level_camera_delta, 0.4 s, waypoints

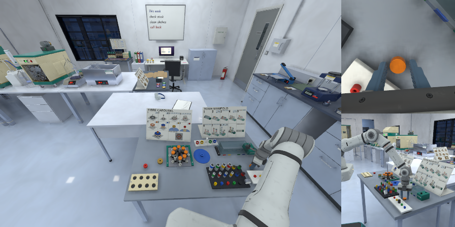R 623 838 454, 0 100 -1, 68 1 73, 40. Base. Camera 857, 0 60 80, 100 0 0

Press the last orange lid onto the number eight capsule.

R500504500500500500476 B500500500
